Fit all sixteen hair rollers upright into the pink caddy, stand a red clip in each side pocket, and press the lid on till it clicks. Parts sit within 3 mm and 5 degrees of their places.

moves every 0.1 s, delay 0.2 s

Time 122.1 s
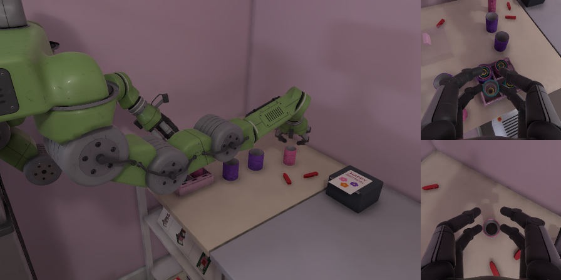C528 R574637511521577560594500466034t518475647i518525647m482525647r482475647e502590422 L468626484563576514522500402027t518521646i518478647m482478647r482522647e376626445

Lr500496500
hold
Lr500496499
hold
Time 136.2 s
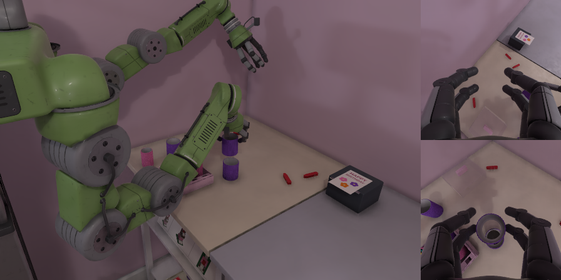C528 R510625492512576564598500482051t518466647i518533646m482534646r482466647e462616396 L541577538561576478467500406045t518531646i518469647m482469646r482531646e448554504

R455501481
R464501485
R477502491m500497500r500502499
R489504496
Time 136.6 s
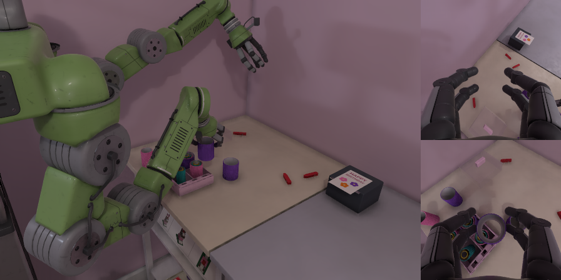C528 R491625484512576564598500483051t518466647i518533646m482534647r482467647e452619386 L541577538561576478467500406045t518531646i518469647m482469646r482531646e448554504

hold
R499501499m500497499
hold
hold
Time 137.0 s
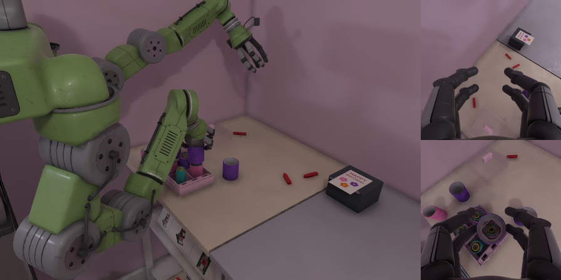C528 R487626483511577563599500483051t518466647i518533646m482534647r482466646e451620385 L542577538561576478467500406045t518531646i518469647m482469646r482531646e448554504

Rm500497500r500503500
hold
R500501499
R500509498
R500518498
